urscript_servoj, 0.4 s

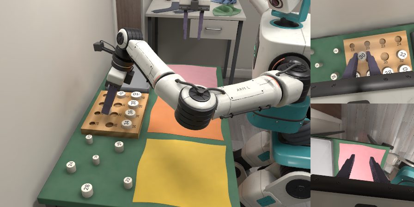R joints 122 53 -98 104 -63 99 -48, 414 -236 998, -1 9 -100, -98 -18 0, 50. L joints 92 47 -78 89 -105 91 50, 592 289 918, 34 6 -94, 18 -98 0, 29. Torso joints 254. Base. Camera 200 1015 1468, 25 -80 -55, -95 -30 0
servoj([2.1282, 0.9241, -1.7090, 1.8094, -1.1056, 1.7281, -0.8304]) # right
rq_move(155) # right
servoj([1.6035, 0.8168, -1.3556, 1.5518, -1.8306, 1.5942, 0.8794]) # left
rq_move(198) # left
set_torso([0.254])
set_base([0.000, 0.000, 0.0000])

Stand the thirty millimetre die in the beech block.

servoj([1.6085, 0.6694, -1.3620, 1.5490, -1.8507, 1.6265, 1.0170]) # left
rq_move(208) # left
set_base([0.000, 0.000, 0.0004])
